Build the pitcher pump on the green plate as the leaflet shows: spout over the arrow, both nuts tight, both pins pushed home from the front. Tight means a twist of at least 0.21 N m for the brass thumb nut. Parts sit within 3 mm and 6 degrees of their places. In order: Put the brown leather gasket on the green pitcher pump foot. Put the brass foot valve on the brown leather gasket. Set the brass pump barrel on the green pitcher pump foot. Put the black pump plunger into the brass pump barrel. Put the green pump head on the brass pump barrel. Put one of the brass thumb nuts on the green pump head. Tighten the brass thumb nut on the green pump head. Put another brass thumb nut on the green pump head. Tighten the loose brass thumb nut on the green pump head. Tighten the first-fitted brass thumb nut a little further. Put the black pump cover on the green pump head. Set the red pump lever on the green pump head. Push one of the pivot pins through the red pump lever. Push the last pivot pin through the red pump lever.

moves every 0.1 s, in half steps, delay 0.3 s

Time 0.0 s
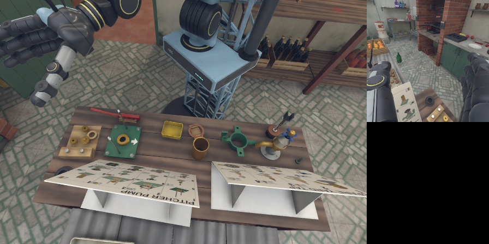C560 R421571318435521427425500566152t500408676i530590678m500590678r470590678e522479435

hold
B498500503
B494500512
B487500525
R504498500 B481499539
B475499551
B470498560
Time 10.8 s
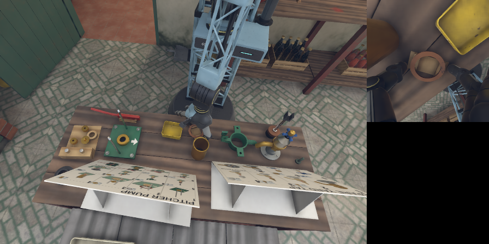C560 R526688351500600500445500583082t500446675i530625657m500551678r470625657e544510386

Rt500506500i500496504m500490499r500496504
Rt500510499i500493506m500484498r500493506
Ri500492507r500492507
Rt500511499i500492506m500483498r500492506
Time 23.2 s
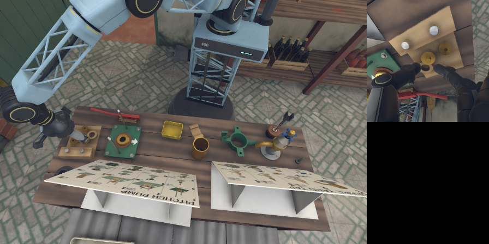C560 R400679335514598514414505550027t500473676i530625656m500523678r470622659e473559386

R500510500500500500500
hold
R500500500
Rt500503499m500499500
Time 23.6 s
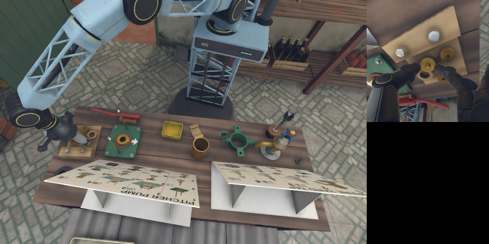C560 R400685335515598514414506550028t500473676i530624658m500524678r470624657e472562386

Rt500506499m500495500
hold
Rt500505500m500495500
Rt500504500m500495500
Rt500504500m500495500
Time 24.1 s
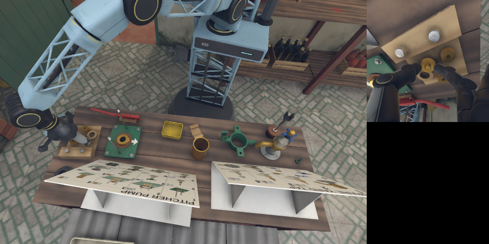C560 R400685335515598514414506550021t500477676i530624658m500521678r470624657e472562386

Rt500504500m500499500
Rt500504499i500499500m500492497r500498501
Rt500509496i500496503m500484493r500493506
Rt500513494i500493506m500477489r500492506
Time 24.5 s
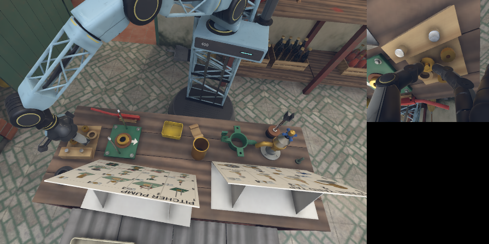C560 R400685335515598514414506550015t500480676i530624658m500519679r470624657e472562386

Ri500493505m500477490r500492506
Ri500494504r500492506
Ri500495504r500492505
Ri500492505r500492505
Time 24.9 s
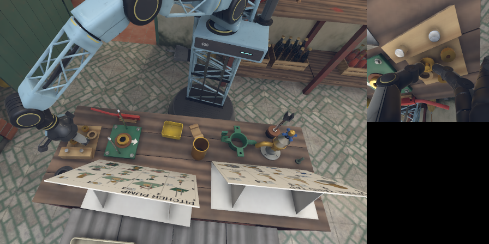C560 R400685335515598514414506550014t500482675i530615666m500519679r470616663e472562386

Rr500492505
Rr500492505
R500496500i500495502r500492504
R503490499i500495502r500492504
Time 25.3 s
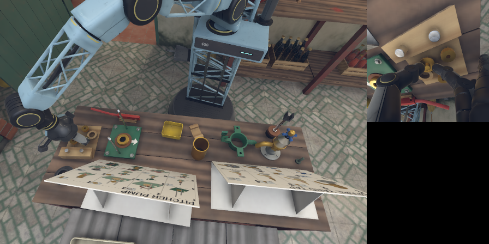C560 R400685335515598514414506550014t500482675i530606671m500519679r470607670e472562386

R509478500i500495503r500493504
R521464501498500504500i500494503
R539448501496500505500
R556434503495500506500i500498501
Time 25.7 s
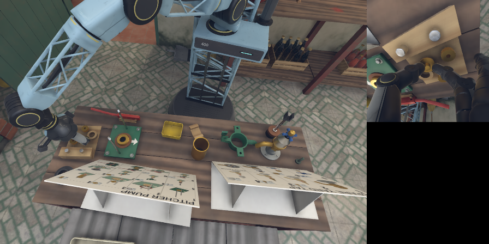C560 R400683335515598514414506550014t500482675i530600674m500519679r470597675e472561386

R570428502495498506500i500498500
R581424503494498508500
R587424504494498508500
R589422505494500508500
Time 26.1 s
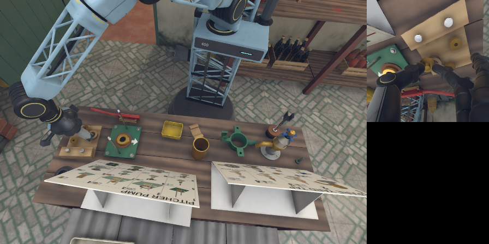C560 R410672335511599510413505550014t500482675i530596676m500519679r470595676e482543388

R587426504494498508500
R585430503494498508500
R576448503494498508500
R563474503495500506500
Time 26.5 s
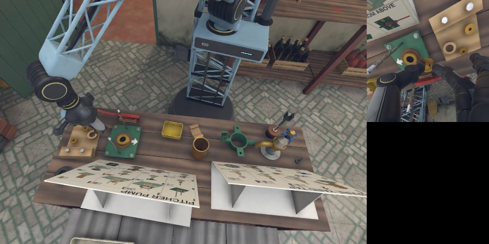C560 R428657336504600505413501549014t500482675i530594676m500519679r470595676e498522394

R544508501
R527542500
R512568499
R504584500500500500500e474534476
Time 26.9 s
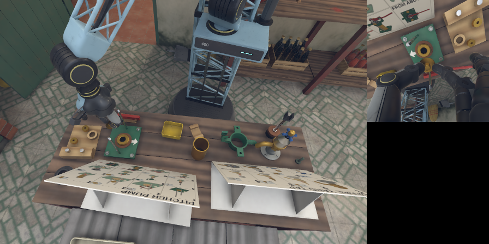C560 R441650336499600501413499548014t500482675i530594676m500519679r470595676e509512398

R500584500
R499574502
R500558500
R502540501
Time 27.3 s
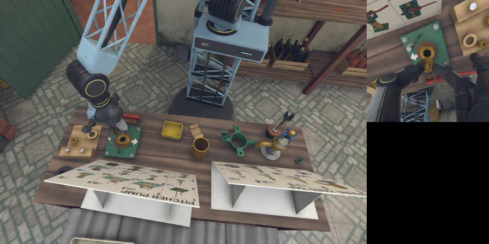C560 R442666336500600502412499548014t500482675i530594676m500519679r470595676e505518393

R500522500
hold
hold
hold
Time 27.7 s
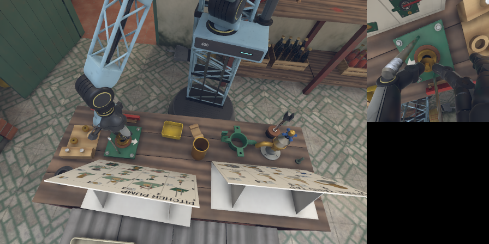C560 R442675336500600501413499548014t500482675i530594676m500519679r470595676e502523390

hold
R502502501
R502504501499500502500
R502508501
R500512500499500502500
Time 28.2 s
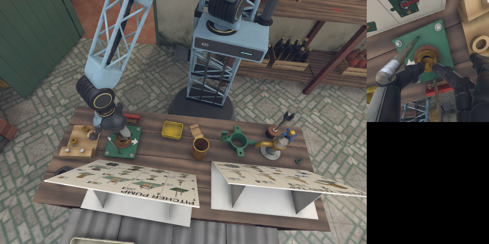C560 R442675336499600501413499548014t500482675i530594676m500519679r470595676e502523390

R500516500
R500518500
R500516500
R500514500
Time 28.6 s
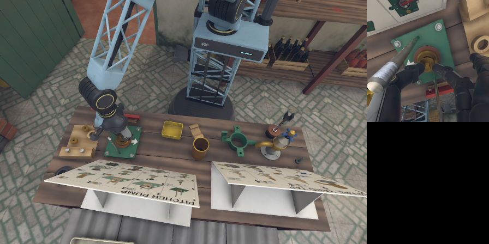C560 R442678336499600501413498548014t500482675i530594676m500519679r470595676e502524389

R500512500
R500508500
hold
hold
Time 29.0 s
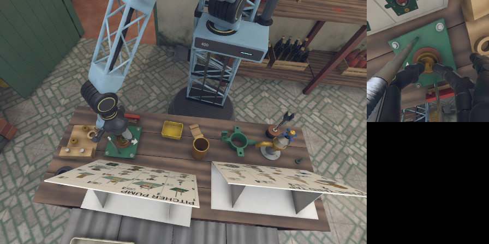C560 R442681336498600501413498548014t500482675i530594676m500519679r470595676e501526388

hold
Rt500510496i500503499m500479491r500503499
Rt500504498i500512494m500489495r500514492
Rt500497500i500522488m500499498r500522487
Rt500494501i500521487m500503500r500519488
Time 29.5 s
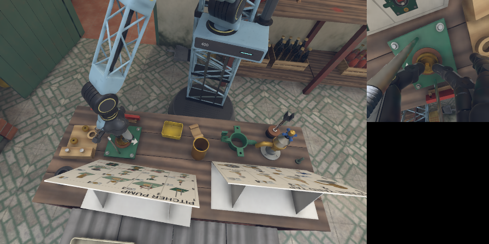C560 R442681336498600501413498548014t500482675i530595676m500519679r470596676e501526388

Rt500494501i500516489m500504500r500515489
Ri500511491r500509492
Rt500498500r500507494
hold
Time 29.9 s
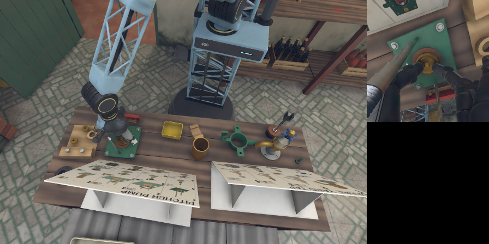C560 R442681336498600501413498548020t500477676i530618663m500521678r470618663e501526388

hold
R500490500
R500474500
R500450500
R502432501
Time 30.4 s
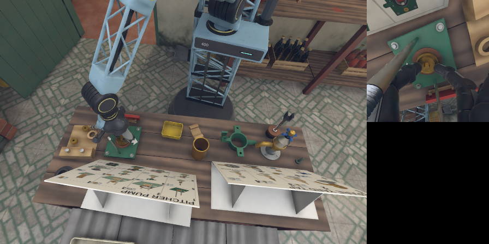C560 R442681336498600501413498548024t500475676i530625657m500523678r470625657e501525388

R500412500
R502400501
R504396500499500502500
R516402499496498503500t500498500m500502500
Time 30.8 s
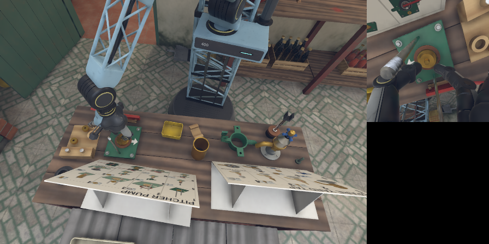C560 R443671336498600500413498548024t500475676i530625657m500523678r470625657e505518392

R538418496492498503500t500495500m500505500
R559434493488498506500t500492500m500508500
R583452489483496507500t500489500m500510500
R602466487478494509500t500488500m500511500
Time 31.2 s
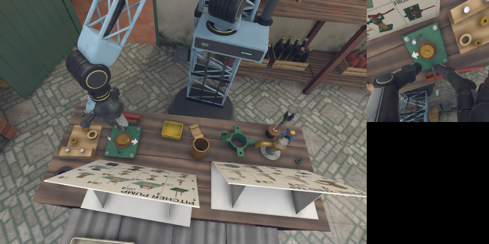C560 R445651336497600498412498548026t500474676i530625657m500523678r470625657e514507401

R613474487475494510500t500488500m500512500
R617478487474496512500t500488500m500512500
R618486486474496512500t500488500m500512500
R618496486474494512500t500489500m500510500
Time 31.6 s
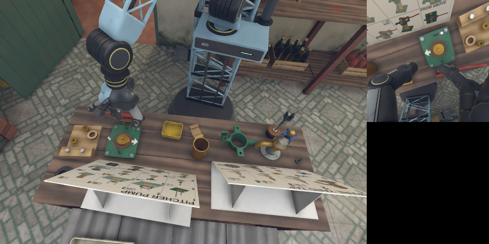C560 R462642334491598485411499546049t500463676i530625657m500535678r470625657e526496412

R613512486472494511500
R613526487472494511500
R610542488472496511500
R608550488472494511500m500501500
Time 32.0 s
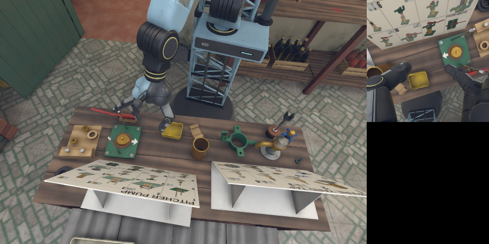C560 R485639331483593467410499543075t500450676i530625657m500549678r470625657e538489421

R609556486473494509500e515518454
R606556487473494509500e521526437
R597550487476496508500
R582544491479496508500
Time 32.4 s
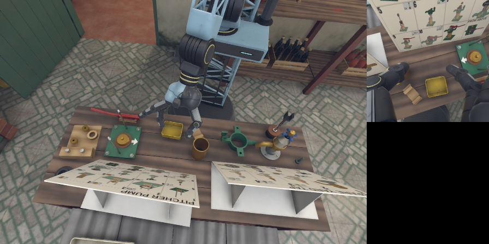C560 R507647328478584450408499540079t500448676i530625657m500550678r470625657e543491417

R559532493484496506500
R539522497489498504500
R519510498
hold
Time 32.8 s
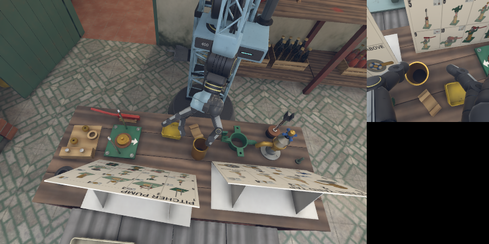C560 R525657325475574437407500537080t500447676i530625657m500551678r470625657e548497404

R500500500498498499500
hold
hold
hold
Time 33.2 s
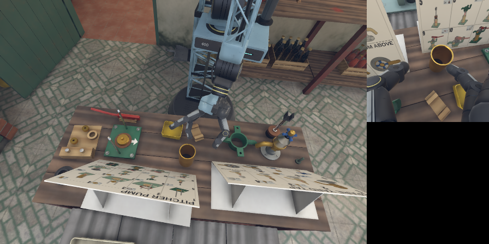C560 R528659325474571435407500537080t500447676i530625657m500551678r470625657e549498402

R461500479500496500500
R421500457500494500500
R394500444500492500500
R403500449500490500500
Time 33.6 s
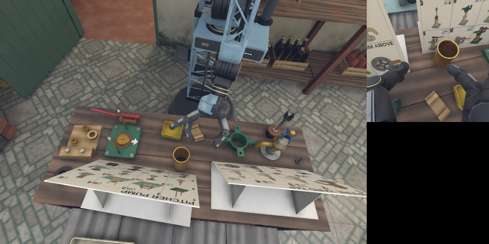C560 R528659325475571434407500536080t500447676i530625657m500551678r470625657e547498401

R438498468
hold
R498498499
R502498501
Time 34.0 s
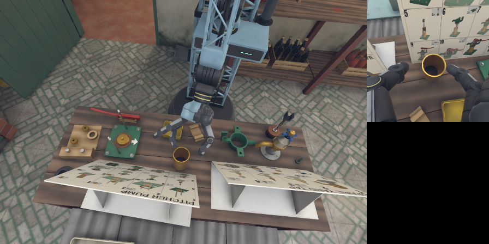C560 R510659314478571433405500530080t500447676i530625657m500551678r470625657e533501400

hold
hold
R500510500t500501500m500499500
R500520500
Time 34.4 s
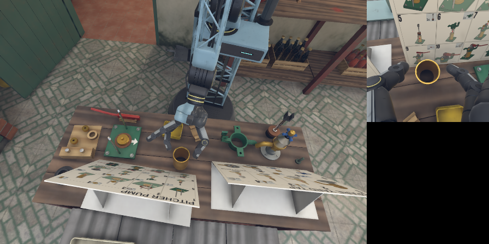C560 R508658314479571432405500530080t500447676i530625657m500551678r470625657e533501400

R498534499
R501542498
R500544500
R500540500
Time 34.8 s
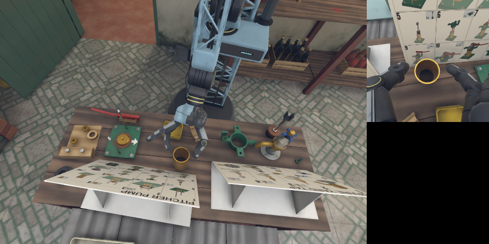C560 R508661314479571432405500530079t500448676i530625657m500550678r470625657e531504397

R500528500
R500518500
R498508499
hold
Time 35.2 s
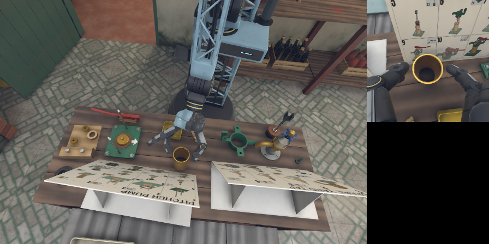C560 R508669314479571432405500530079t500448676i530625657m500550678r470625657e529509391

hold
Rt500502500m500498500
Rt500505500m500495500
Rt500508500m500492500
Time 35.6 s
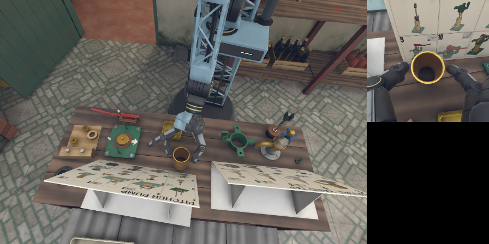C560 R508671314479571432405500530079t500448676i530625657m500550678r470625657e528510390

Rt500511500m500490500
Rt500507500m500494500
Rt500507499i500497502m500489498r500498501
Rt500517496i500493506m500474493r500495504
Rt500527492i500493506m500460486r500493506
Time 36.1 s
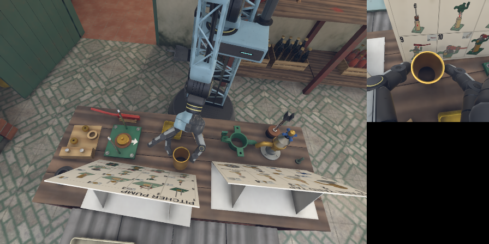C560 R508671314479571432405500530062t500456676i530625657m500542678r470625657e528510390

Rt500528492i500492506m500459485r500492506
Rt500530492i500492506m500457485r500492506
Rt500529492i500492506r500492506
Ri500492505r500492505
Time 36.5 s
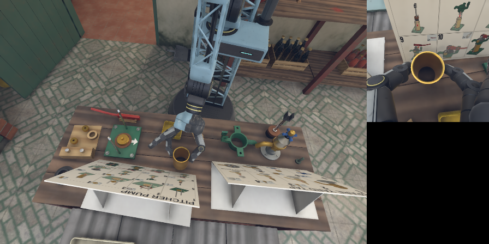C560 R508671313479571432405500530058t500458675i530618662m500539677r470619661e528510390

Ri500492505r500492505
Ri500492505r500492505
Ri500492505r500492505
Ri500492504r500492505
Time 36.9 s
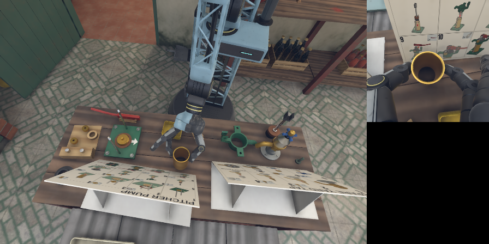C560 R508671313479571432405500530057t500458675i530608669m500539678r470609669e528510390

R499498502
hold
Ri500497501r500499500
hold
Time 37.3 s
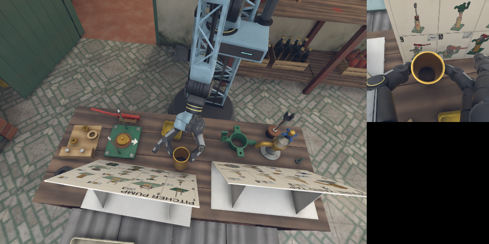C560 R508671313479571432405500530057t500458675i530598675m500539678r470600675e528510390

hold
R499490502r500498500
R496482503
R486466506
R472452511
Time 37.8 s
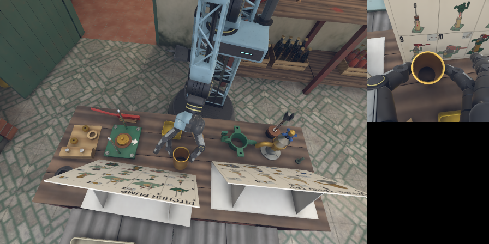C560 R508671314479571433405500530057t500458675i530595676m500539678r470597675e528510390

R453434520
R437426525
R424420530500502500500
R418422532e483456587
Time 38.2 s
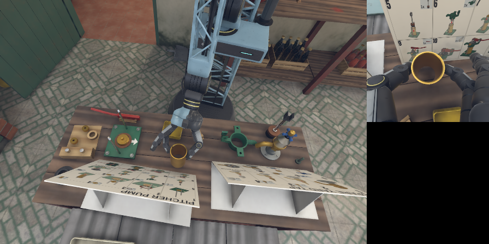C560 R503663316479571432405500530057t500458675i530595676m500539678r470595676e527504398

R417424534500502500500e483464585
R416430533e485468577
R410440535500502500500e488478563
R408452535e491486547
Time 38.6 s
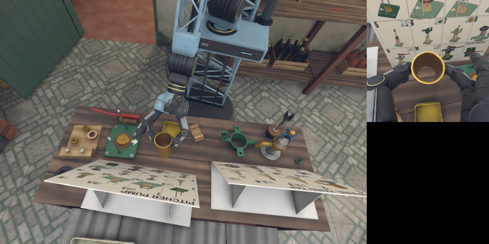C560 R487648322478571433405500531057t500458675i530595676m500539678r470595676e523495415

R404472538500502500500e481496531
R400484538500502500500e463504527
R399498540
R400506538500502500500
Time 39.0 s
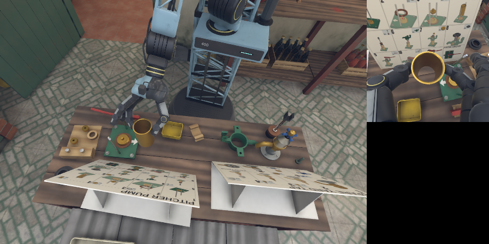C560 R469639328477571433405500532057t500459675i530595676m500539678r470595676e520492426

R415526534
R434544526499504502500e439532493
R458560518e448538470
R480564510e460538459
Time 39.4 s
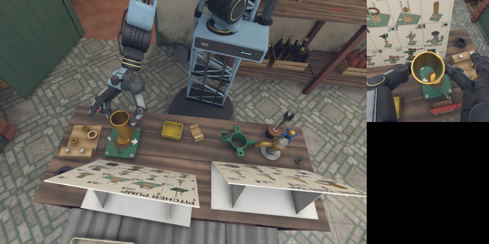C560 R449641336477571434406500533057t500459675i530595676m500539678r470595676e508495429

R494554504e473532458
R502540501e484524468
R501520503
hold
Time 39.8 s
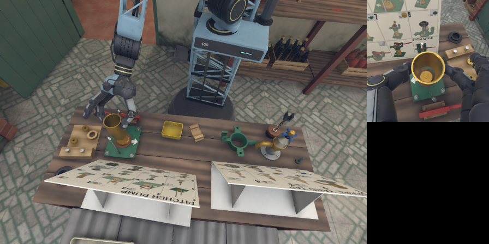C560 R443654338476571434406500534057t500459675i530595676m500539678r470595676e498503423

hold
hold
hold
R502498501
